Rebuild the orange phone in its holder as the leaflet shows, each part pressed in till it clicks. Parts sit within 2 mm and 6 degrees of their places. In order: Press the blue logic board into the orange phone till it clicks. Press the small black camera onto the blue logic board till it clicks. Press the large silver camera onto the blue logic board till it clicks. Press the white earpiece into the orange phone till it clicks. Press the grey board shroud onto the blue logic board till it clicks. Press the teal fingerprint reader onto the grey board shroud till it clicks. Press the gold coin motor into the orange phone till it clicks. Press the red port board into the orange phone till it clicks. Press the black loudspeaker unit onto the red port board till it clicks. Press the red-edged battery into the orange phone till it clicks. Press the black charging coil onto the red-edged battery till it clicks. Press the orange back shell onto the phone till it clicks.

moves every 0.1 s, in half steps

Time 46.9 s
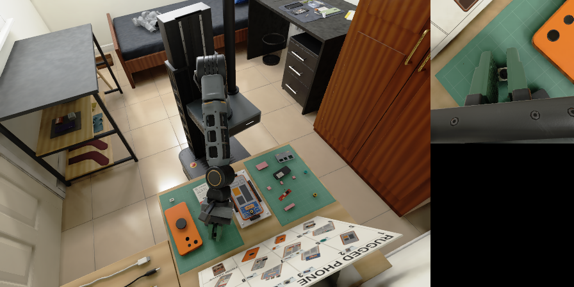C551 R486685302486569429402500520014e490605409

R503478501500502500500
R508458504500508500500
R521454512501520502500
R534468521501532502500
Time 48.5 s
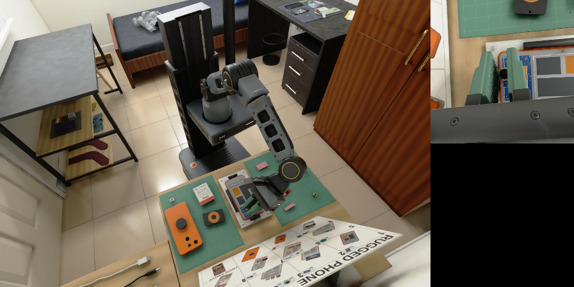C551 R515677320434569469458500591014e513612408

R539518523500518500500
R521522512
R506518505
hold
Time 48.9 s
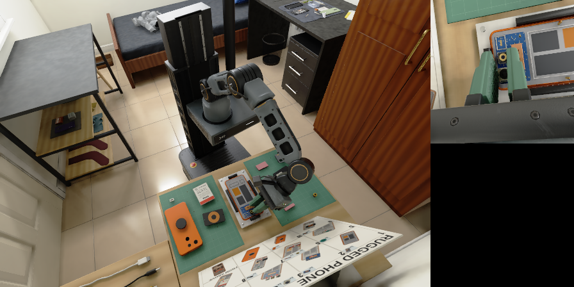C551 R519680323433569472462500593014e516615407

R500500500
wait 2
R501500502
R503502501
R503506501
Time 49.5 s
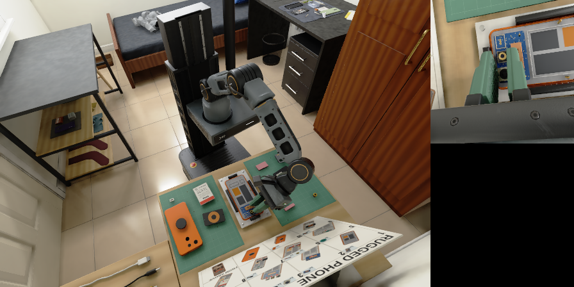C551 R519680323433569472462500593014e517615407

R500510500
R498510501
R498510501
R498510501
